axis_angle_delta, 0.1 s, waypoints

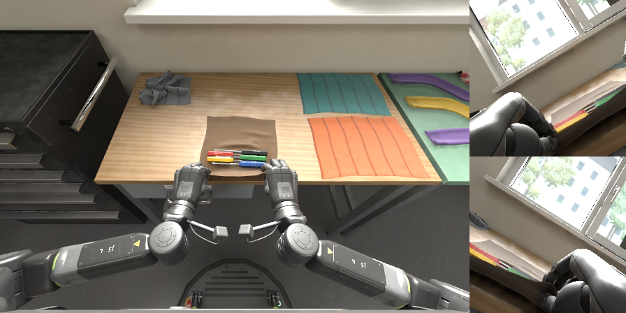R 394 -90 815, 68 13 -73, 73 -3 68, 0, tips 15 45 122, 22 57 125, 4 57 124, -13 62 121, -28 55 109. L 395 82 814, 66 -18 -72, -73 2 -68, 0, tips 14 -43 125, 21 -53 126, 3 -48 126, -13 -47 122, -27 -49 110. Base. Head 0 52. Camera 98 0 1338, 56 0 -83, 0 -100 0

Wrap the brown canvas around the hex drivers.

right position: 0.3 0.0 0.6; rotation: 0.03 1.00 0.00 6.2; thumb: 0.1 0.5 -0.2; index: -0.1 -0.6 -0.2; middle: 0.0 -0.1 -0.1; ring: 0.1 0.0 0.0; little: 0.0 0.0 0.0
left position: 0.5 0.2 0.6; rotation: 0.08 1.00 0.00 6.4; thumb: 0.2 -1.4 -0.5; index: -0.1 1.2 -0.4; middle: 0.1 0.5 -0.3; ring: 0.0 -0.1 0.0; little: 0.0 0.0 0.0
head: -0.1 0.0
